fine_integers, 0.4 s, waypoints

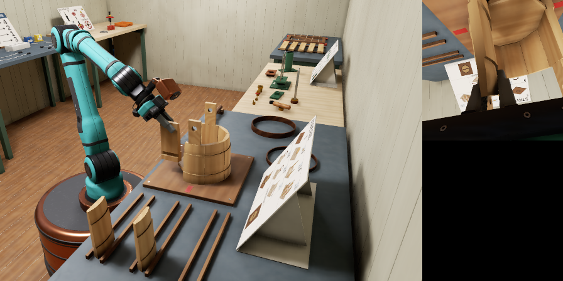R 538 -130 994, 76 6 -65, -9 100 -1, 16. Base. Camera 1103 -1052 1489, -37 81 -45, 91 42 2
53782,-12952,99433,-1032,22783,312,1598,0,0,0

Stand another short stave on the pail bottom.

52970,-114,99649,-8034,21588,3719,0,4,-15,0
